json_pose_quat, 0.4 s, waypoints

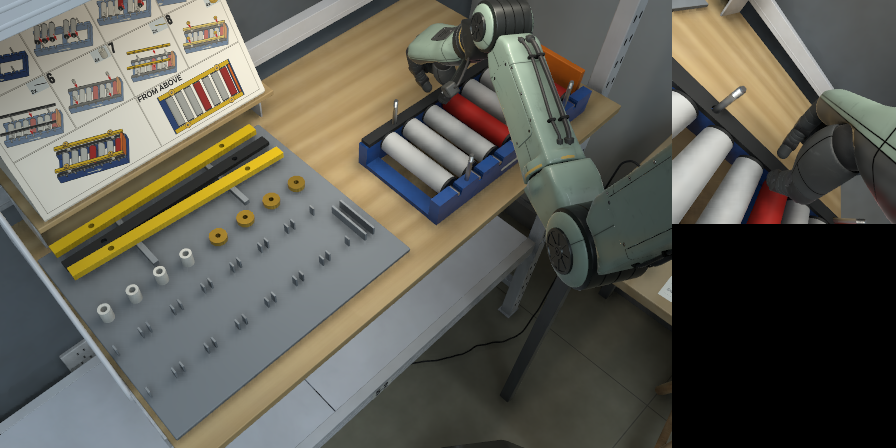R 675 96 73, 17 -20 -97, 81 58 2, 9, tips 20 36 149, 21 75 150, 8 54 76, -13 52 67. Base. Camera -195 378 855, 60 -7 -80, -12 -99 -1
{"arm": {"position": [0.675, 0.096, 0.073], "rotation": [0.122, 0.455, 0.881, -0.050], "gripper": 0.009, "thumb": [0.020, 0.036, 0.149], "index": [0.021, 0.075, 0.150], "middle": [0.008, 0.054, 0.076], "ring": [-0.013, 0.052, 0.067]}, "base": [0.000, 0.000, 0.000]}

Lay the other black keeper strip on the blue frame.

{"arm": {"position": [0.658, 0.130, 0.126], "rotation": [0.114, 0.458, 0.881, -0.026], "gripper": 0.014, "thumb": [0.019, 0.032, 0.149], "index": [0.020, 0.080, 0.150], "middle": [0.008, 0.052, 0.085], "ring": [-0.013, 0.049, 0.078]}}
